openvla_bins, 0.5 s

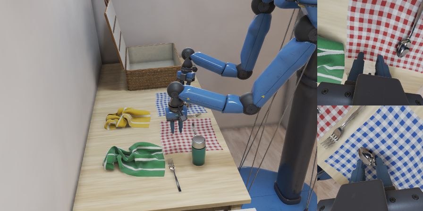R 150 -76 1725, -8 96 27, -87 -20 45, 26. L 85 114 1399, 5 81 59, 99 -11 6, 26. Base. Camera 926, -6 -85 -52

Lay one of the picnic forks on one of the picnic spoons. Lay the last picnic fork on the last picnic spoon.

125 146 100 149 196 149 71 111 156 85 120 123 123 72 128 128 128
